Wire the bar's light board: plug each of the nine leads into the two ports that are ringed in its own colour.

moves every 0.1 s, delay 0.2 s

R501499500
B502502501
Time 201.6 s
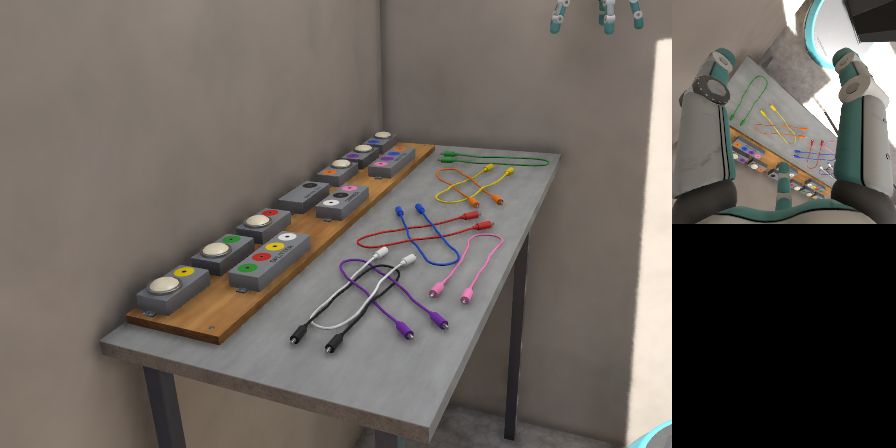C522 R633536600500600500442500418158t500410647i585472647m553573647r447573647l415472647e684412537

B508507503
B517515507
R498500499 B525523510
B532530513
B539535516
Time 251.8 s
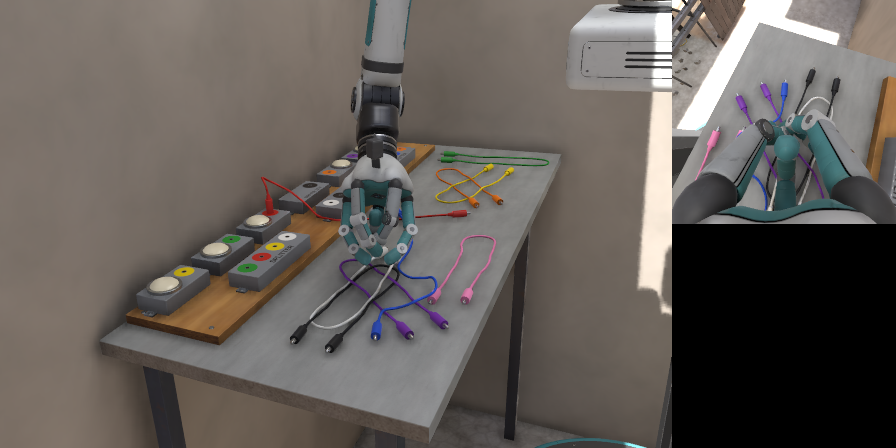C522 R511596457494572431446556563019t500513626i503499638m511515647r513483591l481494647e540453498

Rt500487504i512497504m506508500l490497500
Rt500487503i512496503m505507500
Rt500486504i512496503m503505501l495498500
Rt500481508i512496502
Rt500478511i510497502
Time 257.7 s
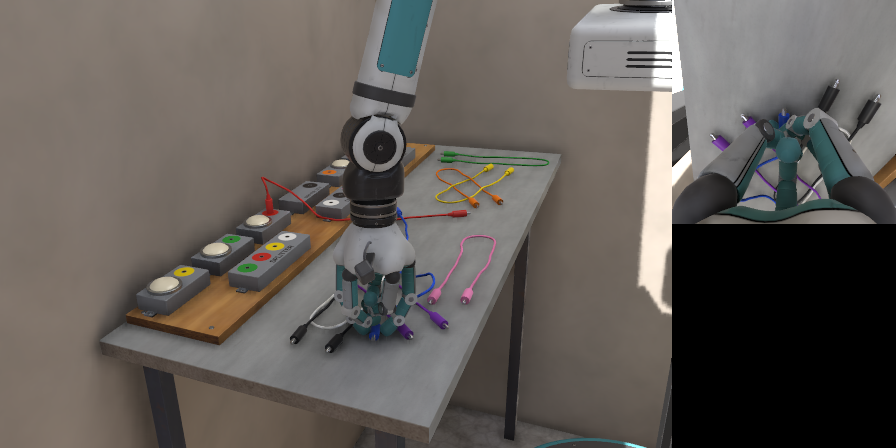C522 R508614436498600492455506589020t500520614i499503630m509512646r514486589l486495646e546457459

Ri489502492m490486490l516506490
Rt500506494i488502490m491487490l515505490
Ri488503488m492491491l511505491
Rm491494493l509506493
R501501500m491494494
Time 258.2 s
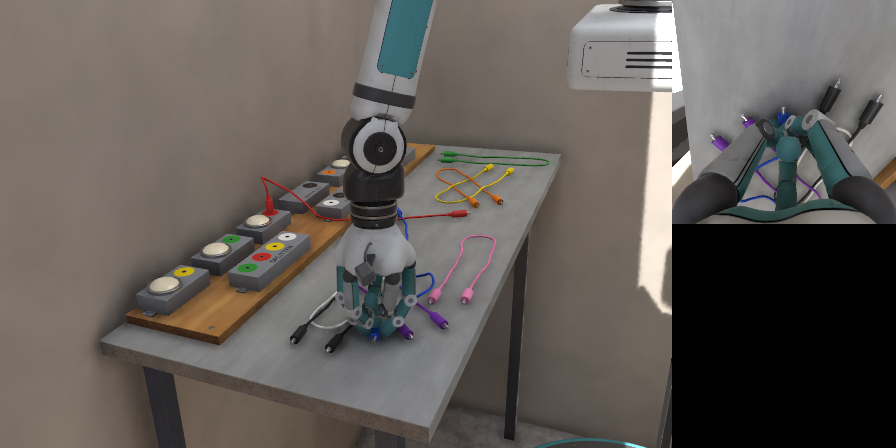C522 R509614436498600492455506589018t500519618i498502631m509508644r514486590l489494644e546458458

Rt500506491l509506494
hold
Rm492494495
Ri487502487
hold
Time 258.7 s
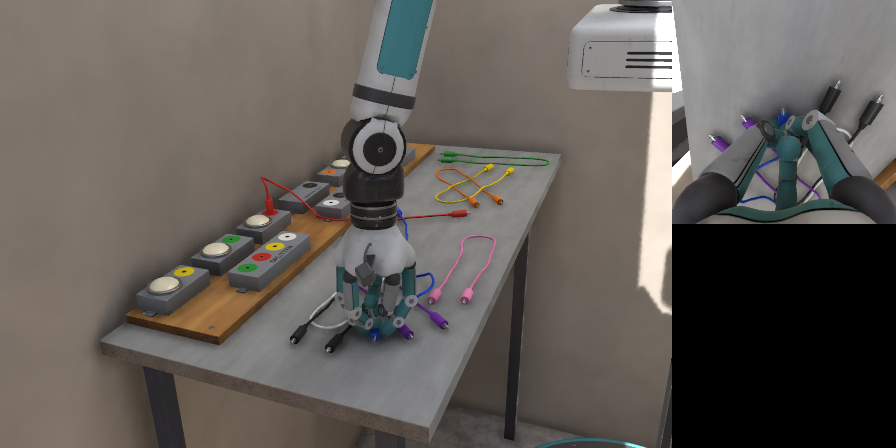C522 R508614436498600492455507589018t500519617i498503632m508508644r514486591l489495644e545458458

hold
R501498500
R501495499500499500500
R501489492499494500500
R501484483499489501500
R500485472500481500500
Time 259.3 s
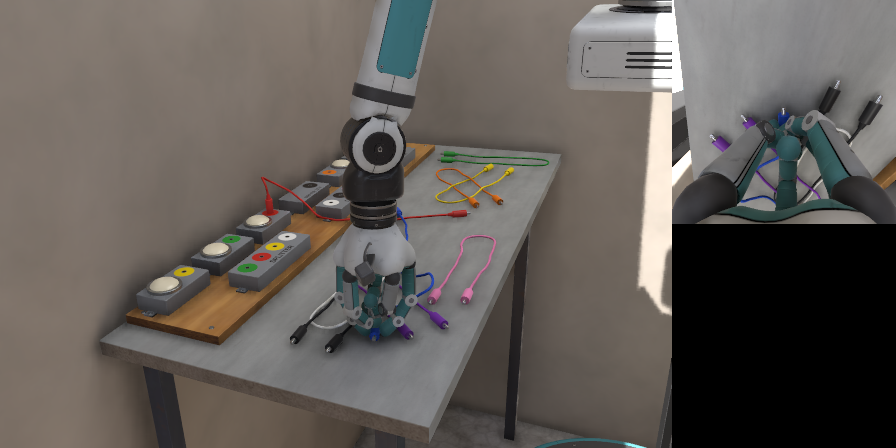C522 R508614436498600492454507589018t500519616i498503632m509509644r514486591l489495644e546457458

R499491464500475500500
R499501461500474500500t500506492
R499508463500478500500t500506492
R500509477500487499500
R500507493500495500500
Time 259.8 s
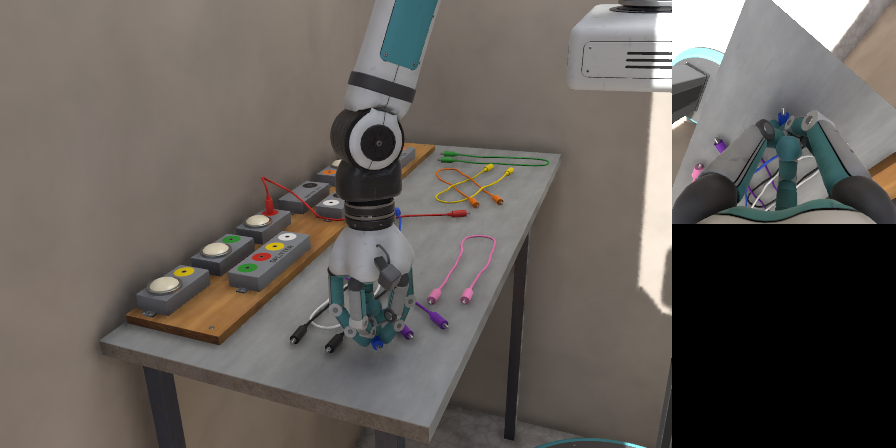C522 R508609420501600491426507567018t500519617i497503631m509509644r514485590l489495644e549457452

R501504501
R501503501
hold
hold
hold
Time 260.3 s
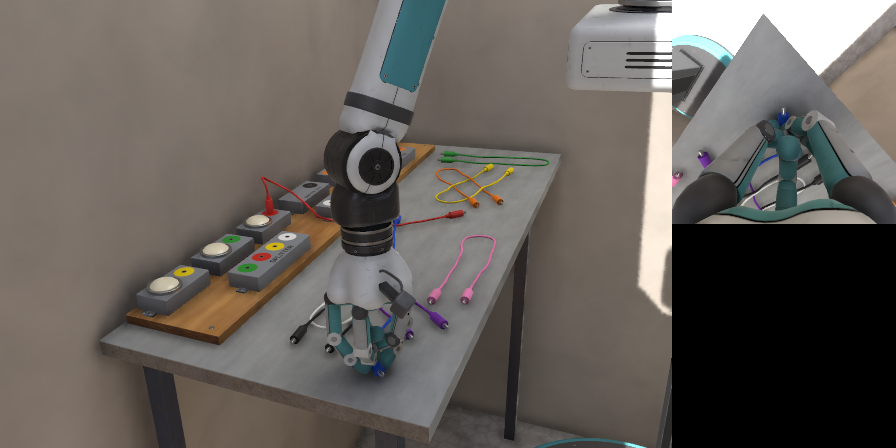C522 R507613415502600492419507558019t500520617i497503632m509509644r514486591l489495644e549462448

hold
hold
hold
R501498501
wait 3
Rt500508485m505507500l492497500
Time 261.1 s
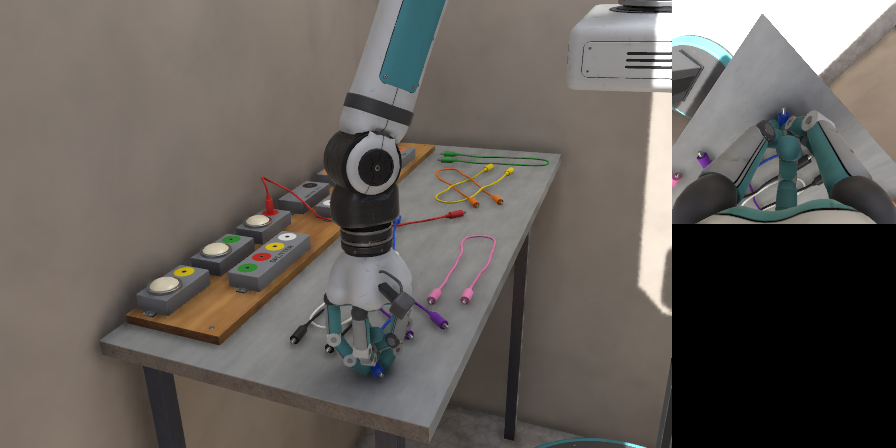C522 R507613415502600492419507558019t500519617i497503632m509509644r514485591l489495644e549462448

Ri487502486
Rl492497500
Ri487502486l496499501
Rt500508487i487502486m499500502l501502502
Rm497498502l504503501
Rl504503501
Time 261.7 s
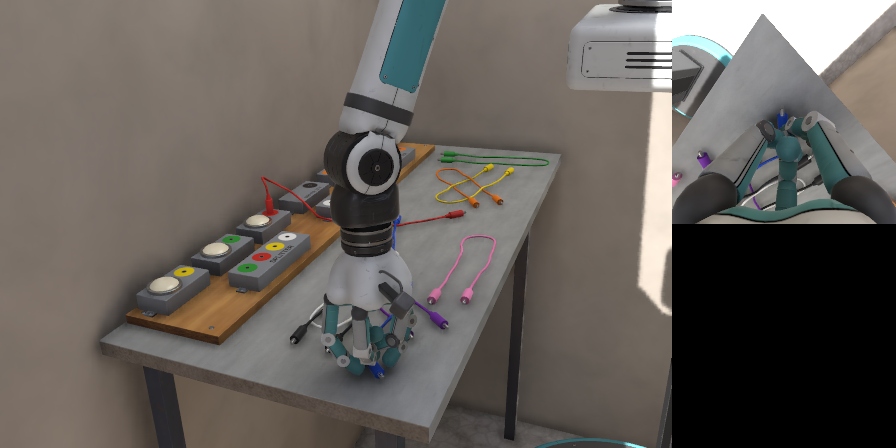C522 R507613415502600492419507558024t500520614i497504631m513515644r515485590l481492644e549462448

Rl502501501
Rt500508487m498499500
hold
R501499501t500508487
hold
R501498501
R501491504497501498500i488501486
